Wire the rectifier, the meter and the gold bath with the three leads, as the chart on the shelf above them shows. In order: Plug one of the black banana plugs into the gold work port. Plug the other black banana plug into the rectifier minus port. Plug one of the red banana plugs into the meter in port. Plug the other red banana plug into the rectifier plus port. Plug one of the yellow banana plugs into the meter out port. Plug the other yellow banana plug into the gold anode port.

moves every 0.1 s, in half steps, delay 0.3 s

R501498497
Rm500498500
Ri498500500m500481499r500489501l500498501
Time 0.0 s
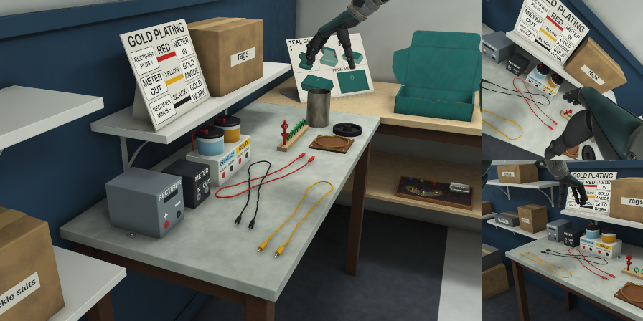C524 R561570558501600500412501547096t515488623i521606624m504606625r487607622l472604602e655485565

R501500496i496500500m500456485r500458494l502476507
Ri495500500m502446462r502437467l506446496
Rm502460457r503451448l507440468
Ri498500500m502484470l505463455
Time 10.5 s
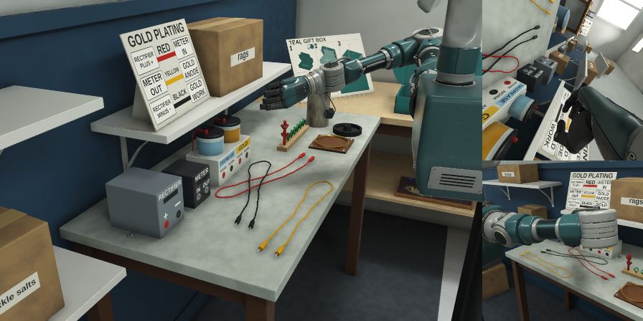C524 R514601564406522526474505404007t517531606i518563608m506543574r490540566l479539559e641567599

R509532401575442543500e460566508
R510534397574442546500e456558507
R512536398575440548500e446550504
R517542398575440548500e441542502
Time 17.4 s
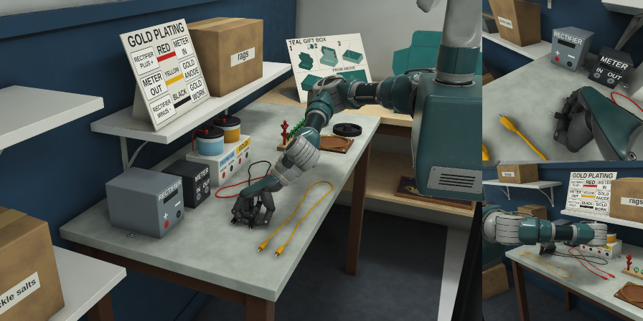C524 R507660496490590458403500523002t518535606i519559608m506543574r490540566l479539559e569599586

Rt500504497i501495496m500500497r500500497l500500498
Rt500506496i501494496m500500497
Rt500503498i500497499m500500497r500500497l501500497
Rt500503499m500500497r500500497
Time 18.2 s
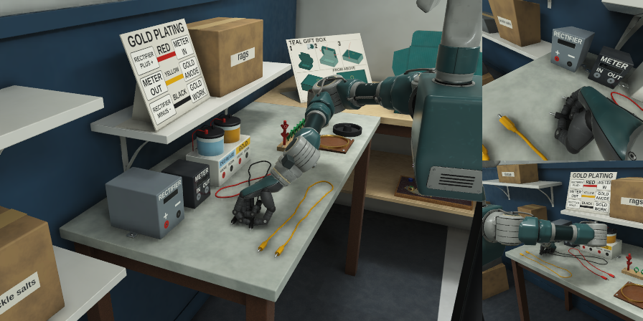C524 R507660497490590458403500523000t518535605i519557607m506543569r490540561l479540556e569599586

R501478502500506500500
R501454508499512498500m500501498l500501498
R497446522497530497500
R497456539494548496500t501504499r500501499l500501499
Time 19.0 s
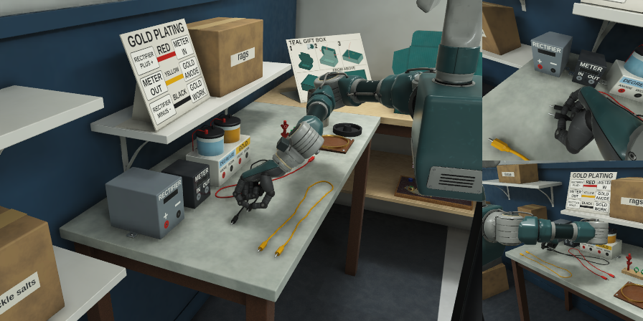C524 R506650503481589459412503547001t518535606i519557608m506544564r490542557l478541552e570596587

R494470549494564494500t501508496m500500499e481490488
R496470553494564494500t501509496i501492496
R500472559492564496500r500501499
R506480570494564496500e500474506
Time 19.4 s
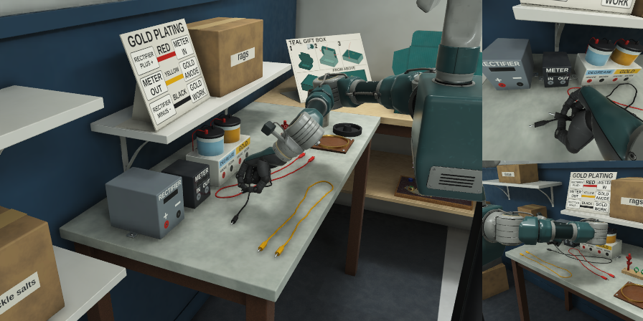C524 R504643515465588467446509584000t518535606i519556608m506545563r489543556l478542551e567596585

R515488588494560496500i501492495e516448520
R523494604494558496500e537456533
R532506614494550496500t501508496i501493496
R539514614496540495500t501507496
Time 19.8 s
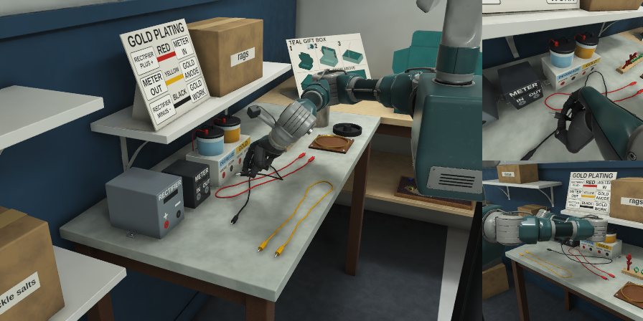C524 R505639531455588481488515598000t518536606i519556608m506545563r490543556l478542551e567590586

R541520613497534497500t501504498i501496498
R543520612497532497500t501503498i501497498
R543522612497530499500
R540522611497530499500m500500501
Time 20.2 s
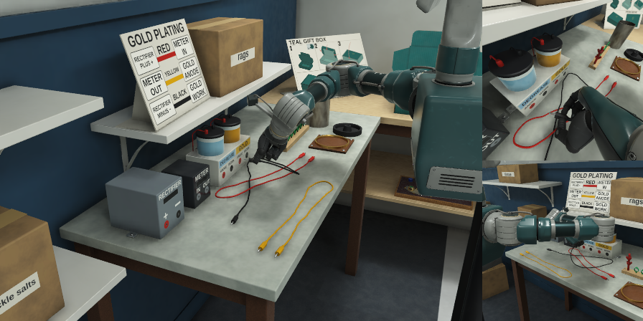C524 R512641555454588492519519596000t518535606i519556608m506545563r490543556l478542551e582589595

R525532599497526499500
R506540581499524496500
R491542552499516498500i500496498r500500501
R484532525500510500500t500505498i500495498
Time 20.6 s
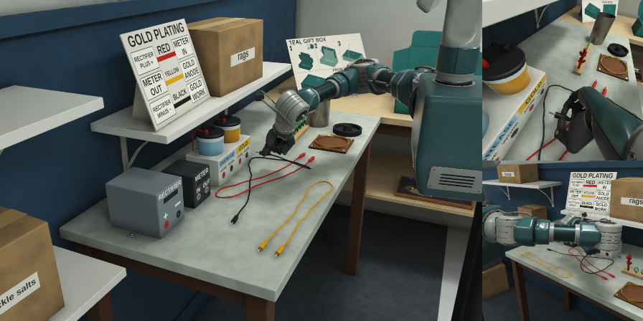C524 R519646578453589499539521590001t518535606i519557607m506545563r490543556l478542551e598589601

R488520509t500506497i501494497
R494508502500502500500t500504499i501497499m500500499r500500499
R498500501
R499498498
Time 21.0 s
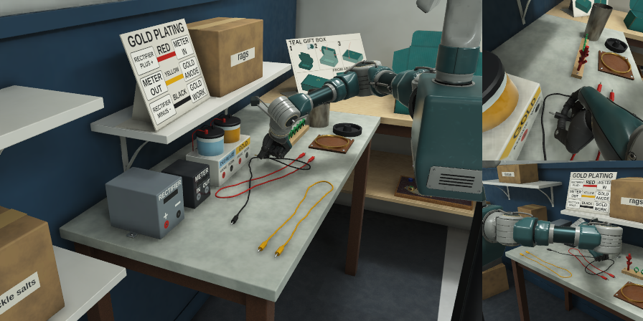C524 R517653586455589503546521586001t518535606i519556607m506545563r490543557l478542551e598591601

Rm500500501
hold
hold
R496498501500502500500
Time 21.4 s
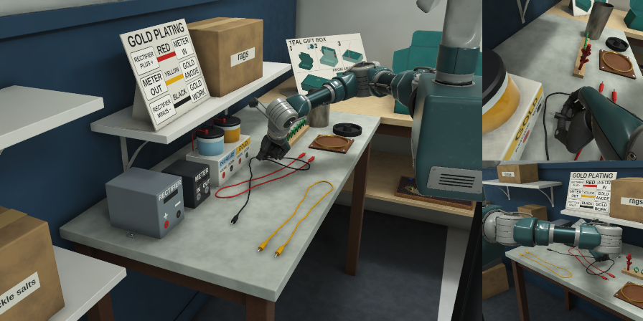C524 R517654586455589503547521586001t518535606i519557608m506545563r490543556l478542551e597591600

R489496506501504502500
R482496509
R480496509
R483498506
R487498505
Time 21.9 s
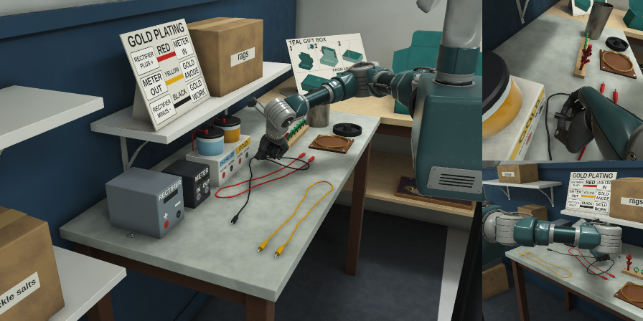C524 R515654587454589504548521585001t518535606i519557608m506545564r490543556l478542551e596591600

R491498503e490494497
R492498503
Rt501504498i500496498r500500501
R497500499
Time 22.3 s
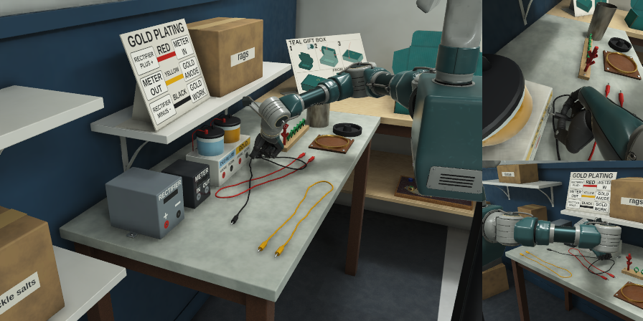C524 R511654589454589504548521585001t518535606i519557608m506545564r490543556l478542551e594592599

hold
hold
hold
Rt501506497i501494496l501500501
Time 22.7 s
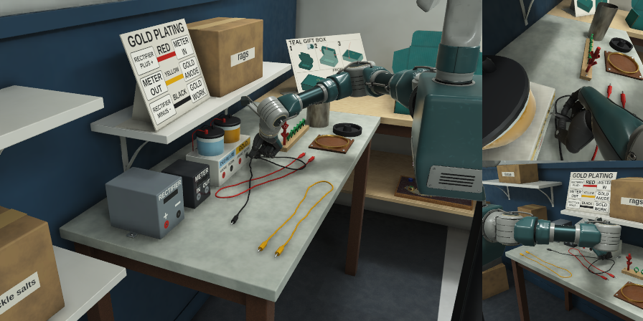C524 R510654590454589504548521585000t518535606i518557608m506545564r490543557l478542551e593591599

R499496496t502509495i502491494
R497494497
R493494498t501510495i502490494m500500499r500500499
R489494500t501512494i502488493l500500499
R488496502t502514492i503486491
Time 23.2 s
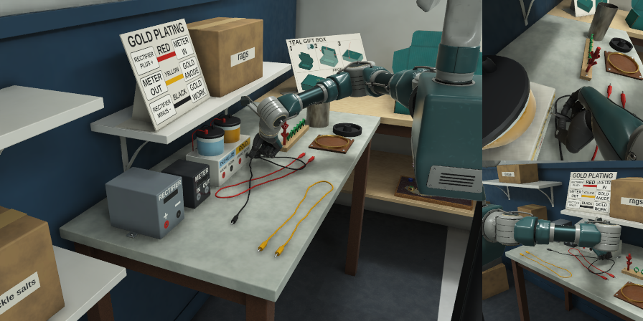C524 R510654589454589504548521585000t518536606i518557608m506545564r490543557l478542552e593591599

R486496503t503516491i502483488
R483494500t504517490i499480485
R485496501t505519489i503479485
R486496503t505520487i505479484
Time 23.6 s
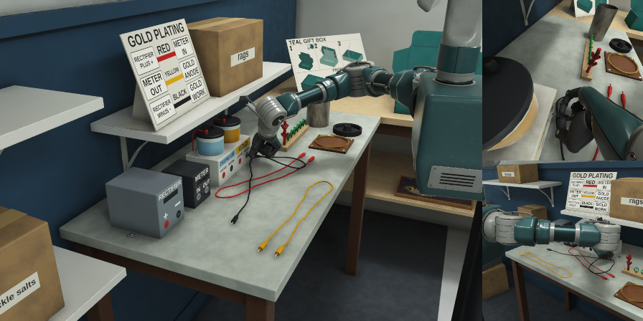C524 R510654590455589504549521585000t516536606i524558609m506545563r490543556l478542551e592591599

R484496504
R484496504
R482494504
R482494504
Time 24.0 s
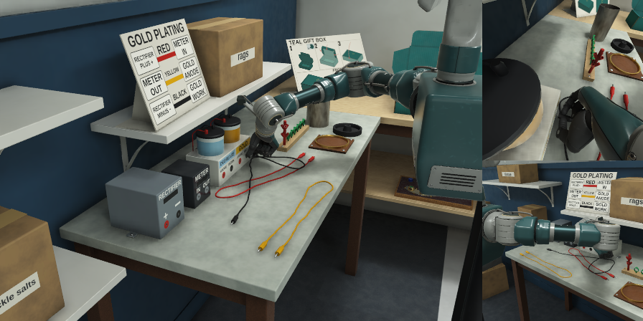C524 R508654591455589504548521585000t516537606i518557608m506545563r490543556l478542551e591591598

hold
R486492503t507519489
Rt505519488i505479485
hold
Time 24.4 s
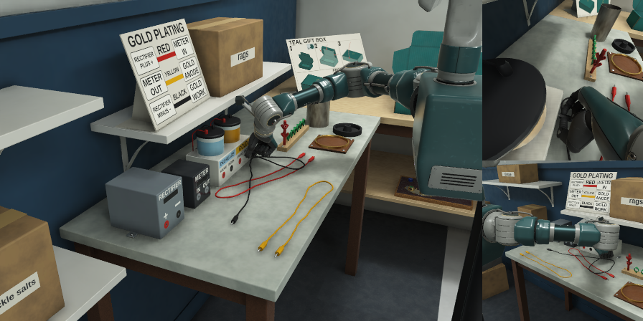C524 R507654591455589504548521585000t515538605i518557608m506545563r490543556l478542551e590591598

hold
hold
R497494497
R502494495
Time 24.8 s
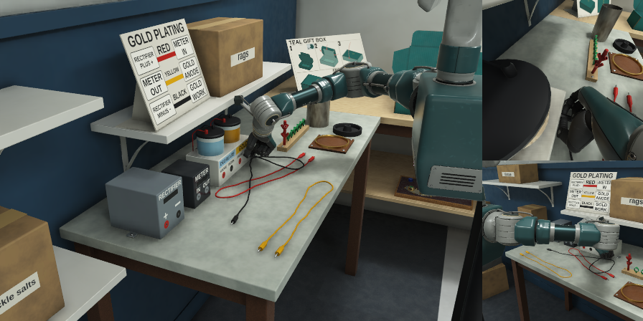C524 R506654592455589504548521585000t515538605i518558609m506545563r490543556l478542551e589591598

R504494494500500500500
R505494492
R505494492
hold
hold
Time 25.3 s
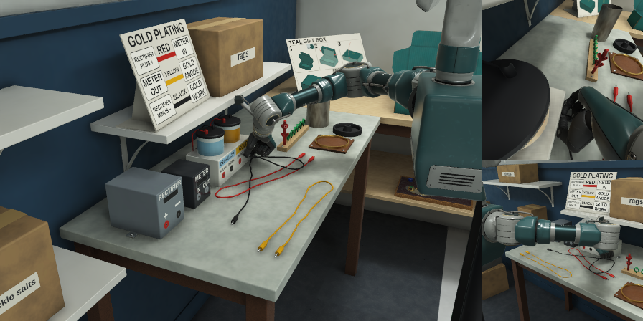C524 R506654591455589504548521585000t516538605i518557609m506545563r490543556l478542551e590591598

R503496497
hold
hold
hold
Rt502512492i503486491
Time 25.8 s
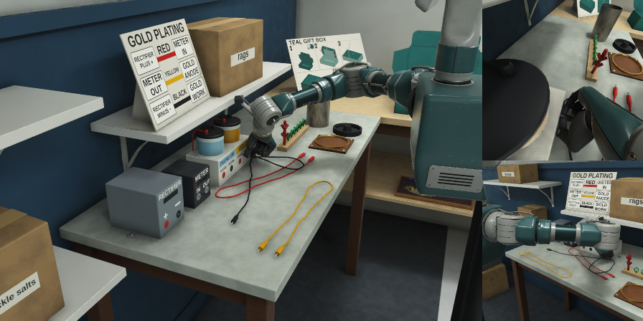C524 R506654591455589504548521585000t516538606i518557609m506545563r490543556l478542551e590591598

Rt500502499i500497499
Rt500499500i500501500
Rt500498500i500502500
Rt500498500
R501500497t500497500i500502499
Rt500495501i499505499m500499503r500499502l500499502
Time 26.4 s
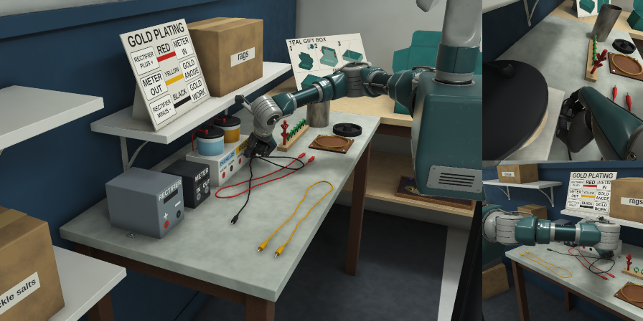C524 R507653591455589504548521585000t516537606i518559610m506545563r490543556l478542551e590591598

Rt501496500i499505499m500498507r500497504l500499503
Rt501497500i500502499m500498507r500498506l501497504
Rm500500506r500499503l501499505
R503496497i500499500m500500505r500500502
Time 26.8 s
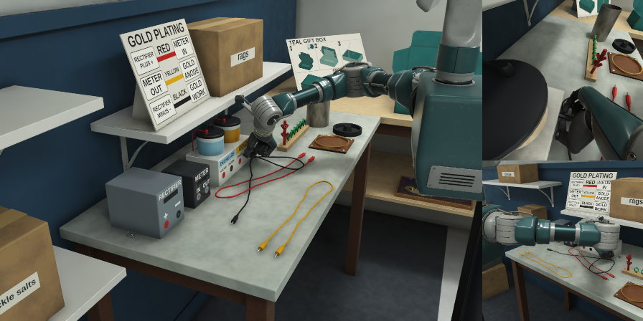C524 R507654591455589504548521585007t516532606i518564608m506544566r490541558l478541552e590591598

R507488495r500500502l500500503
R512476491m500500502
R519464489r500500502l500500502
R519462482503496501500r500500502
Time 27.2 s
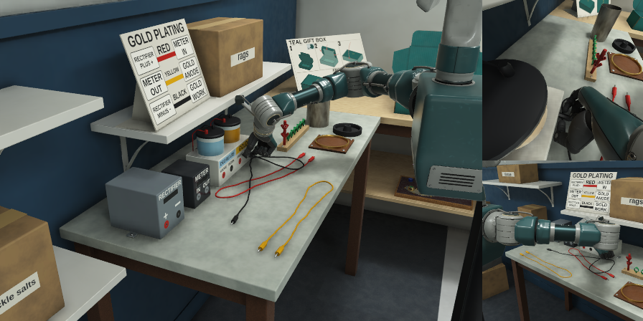C524 R507653591455589504548521585008t517531606i518564608m506543573r490540562l479539557e591591598

R510472469503484501500r500500502
R499480449504470501500
R494480430505456502500r500500501
R493478415508446504500
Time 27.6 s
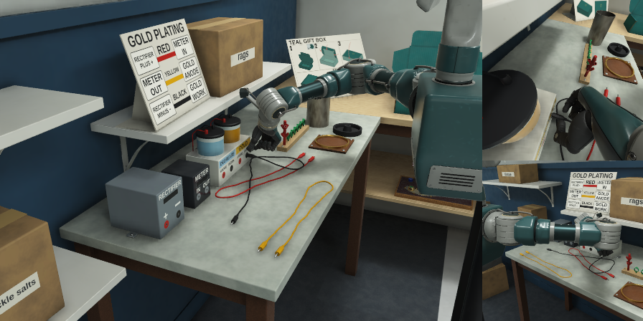C524 R510646587454589502544520587008t517531606i518564608m506543574r490540565l478539559e593589599

R493480411508442504500
R493486411508440504500
R492490414508440504500
R492494414506442504500
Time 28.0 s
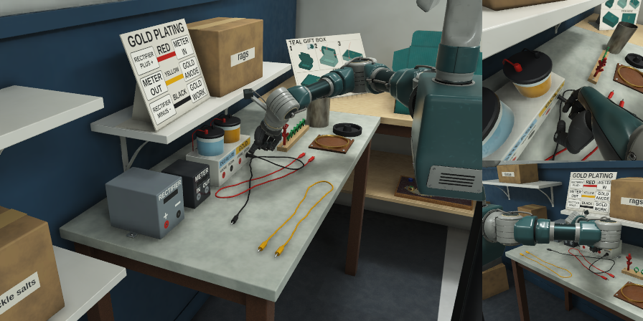C524 R508642571454588490510517598008t517531606i518564608m506543574r490540566l478539559e593588599

R490498414506442504500e496498499
R491502416508440504500e493496498
R492502418508440505500e492500496
R493504415506442504500e490502497
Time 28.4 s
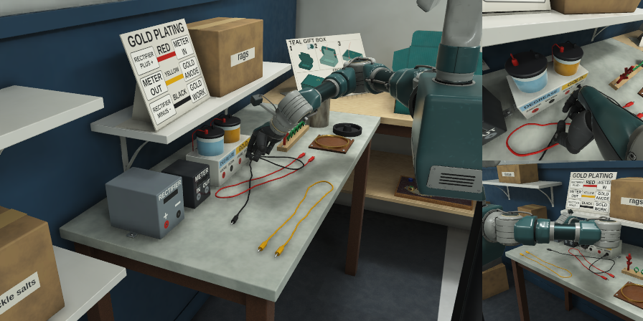C524 R506641553459588475469512594008t517531606i518564608m506543574r490540566l478539559e592588599

R492508414506442504500e483502493
R489510410508440504500
R490516408508442504500
R490520406506444504500
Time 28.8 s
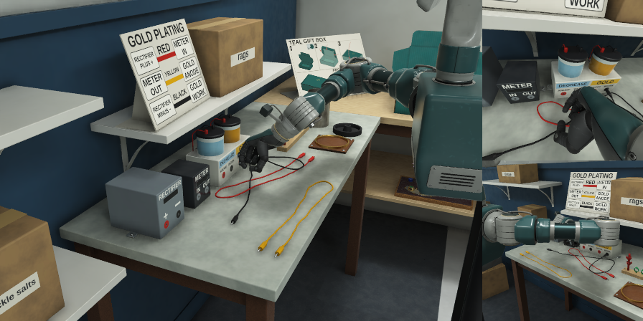C524 R505643536470588464432506573008t517531606i518564608m506543574r490540566l478539559e588588598

R492526412506452504500
R492524424503460503500
R495520444503472501500
R496512465501482502500
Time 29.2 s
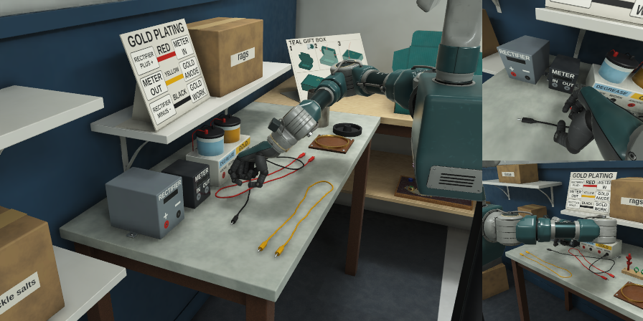C524 R503647517483590459409501541008t517531606i518564608m506543574r490540566l478539559e580590594

R500506483
R501502491
hold
hold
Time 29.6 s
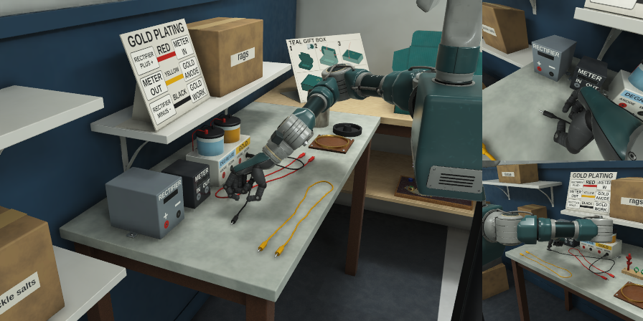C524 R502650509488590458404500527008t517531606i518564608m506543574r490540566l478539559e575591591

hold
hold
hold
R500500500
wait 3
R491508486502502499500
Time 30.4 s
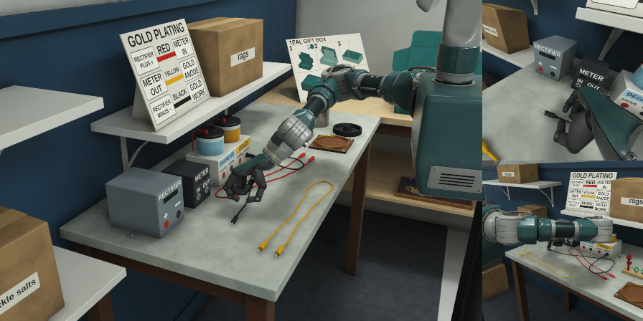C524 R502650508488590458404500528008t517531606i518564608m506543574r490540566l478539559e575592591

R480520475502506499500
R476532468500506500500e462518471
R482538473500506500500e470520475
R489536483e483524483
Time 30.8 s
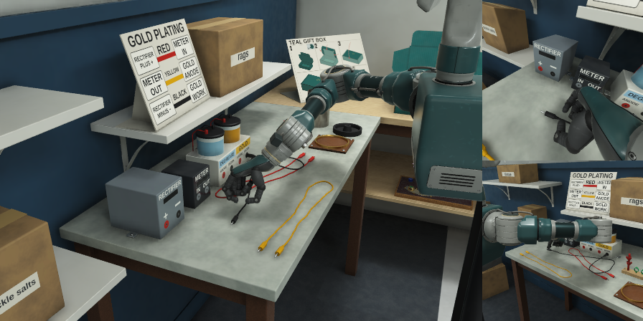C524 R500652507487590459404500529008t517531606i518564608m506543574r490540566l478539559e572593589

R495528491
R499514496
R501504497
hold
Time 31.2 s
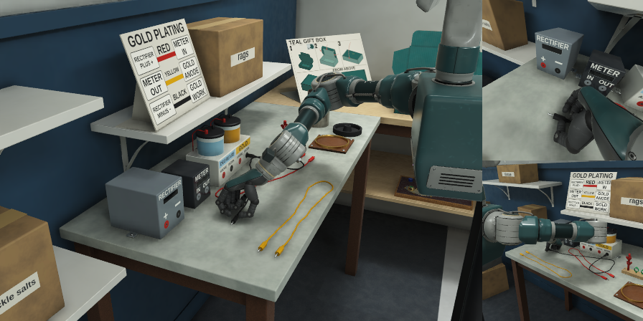C524 R497659503486590459405500532008t517531606i518564608m506543574r490540566l478539559e568598585

hold
hold
R501502497t501500501
R501506497i500499500
R501508497
R501500497
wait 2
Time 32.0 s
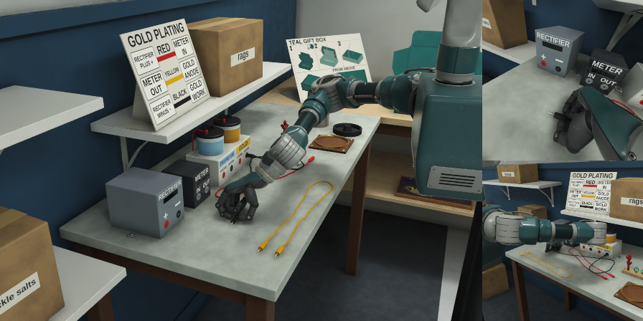C524 R497660503486590459405500532007t518531606i518564608m506543574r490540566l478539559e568598585

R501500497t499499500
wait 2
Rt500503500i501496500
Rt500504500i501495500
Rt500504500i501495500
Ri500495500
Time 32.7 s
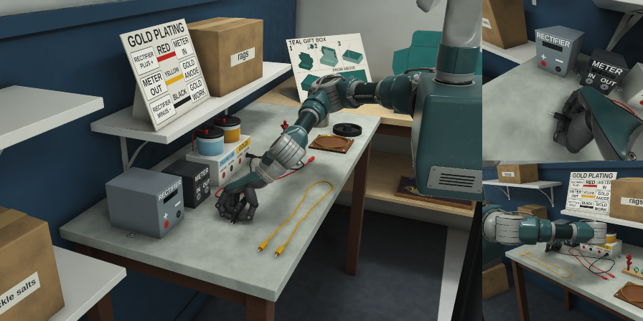C524 R497660503486590459405500532007t518531606i518563608m506543574r490540566l478539559e568598585

Rt499500500i500499500
Rt500501498i500497498m500500499r500500499l501500499
Rt500505497i501494496m500500497r500500497l501500497
Rt501506497
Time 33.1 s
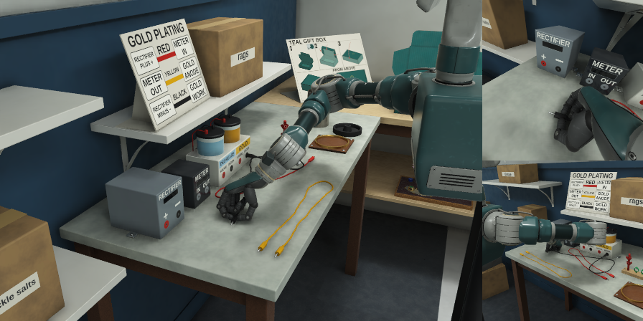C524 R497660503486590459405500532001t518534607i518557608m506543574r490540566l478539559e568598585

Rt501503499i501496499m500500497r500500497l501500497
Rm500500497r500500497
Rm500500497l500500498
Rm500500497r500500497l500500498
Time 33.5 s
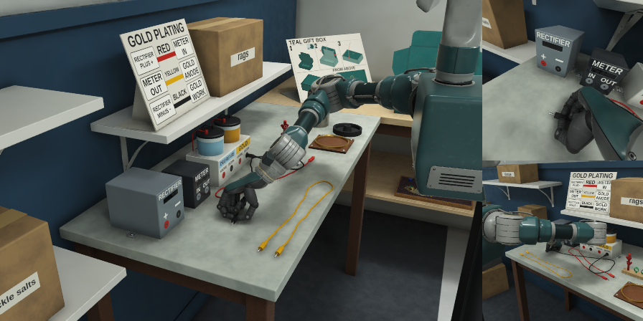C524 R497660503486590459405500532000t518535605i519556607m507543571r490540563l479539557e568598585

Rm500500497l500500498
R499492498500502500500
R499470498500506500500m500501498r500501498l500501498
R497452497497516499500
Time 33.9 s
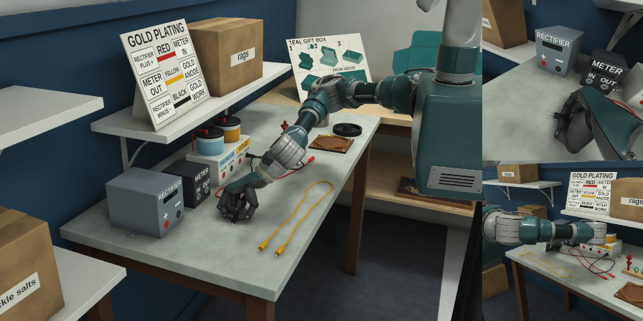C524 R497660503486590459405500532000t518534606i519556608m507543567r490540560l479540554e568598585

R494454496495534498500
R491470493492550496500m500501499r499501499l500501499
R487478492492558496500t500505498i501495497
R485480495492560496500t500506498i501494497m500500499r500501499
